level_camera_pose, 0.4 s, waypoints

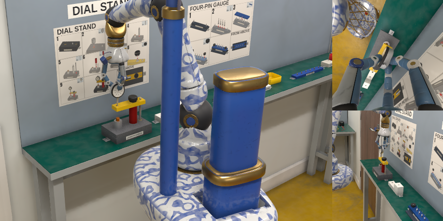R -169 685 1698, -1 100 -6, -61 4 80, 13, tips 0 -22 147, 9 6 143, -7 7 144. Base. Camera 895, 1 42 91, 100 -2 0
R458671675499600494439504580013t500500500i500500500m500500500 B500500500

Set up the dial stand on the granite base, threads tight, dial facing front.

R458674675499600494439504579000t500517492i503491498m500488496
